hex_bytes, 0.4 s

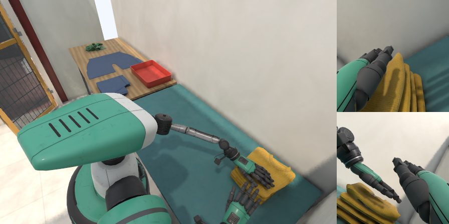R 286 802 325, 53 56 64, 41 -83 38, 30, tips 55 104 74, 27 144 97, 4 153 102, -18 144 98, -40 124 84. L 383 856 438, 30 90 -30, -67 43 61, 30, tips 55 -104 75, 27 -143 97, 4 -153 102, -18 -144 97, -40 -123 85. Base. Camera 1717, -1 66 75, 100 2 0

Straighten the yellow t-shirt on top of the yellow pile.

800800800800800800B128008008008008008008008008008008008008008008007ED81F859800800800B17800800800800800800800800800800800800800800800800800800
